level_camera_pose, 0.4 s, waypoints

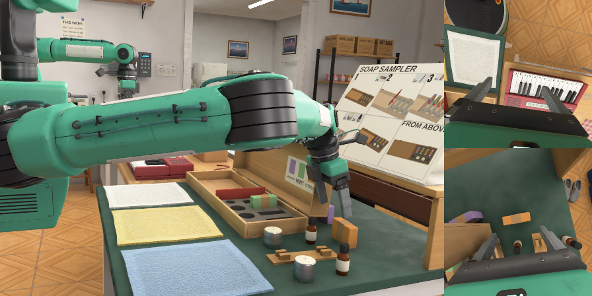R 279 282 886, 29 95 8, 26 0 -97, 93. L -337 140 1397, 0 100 0, -36 0 93, 110. Base. Camera 379, 1 17 98, 100 -5 0
R570570471529595508526500403093 L416535599500600500464500593110 B500500500

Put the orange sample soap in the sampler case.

R574571473529595508526500403093
